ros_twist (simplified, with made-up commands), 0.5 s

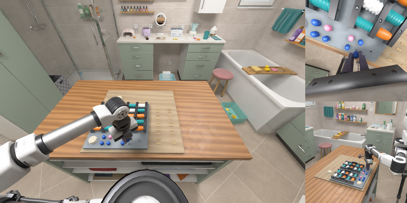R 527 67 74, 0 0 -100, 46 -89 0, 16. Base. Camera 251 -13 586, 71 -11 -70, -16 -99 0

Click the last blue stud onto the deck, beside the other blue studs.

twist: {linear: {x: -0.004, y: -0.001, z: -0.029}, angular: {x: 0.00, y: 0.00, z: 0.00}}
gripper: {position: 0.000}
cmd_vel: {linear: {x: 0.000, y: 0.000}, angular: {z: 0.000}}
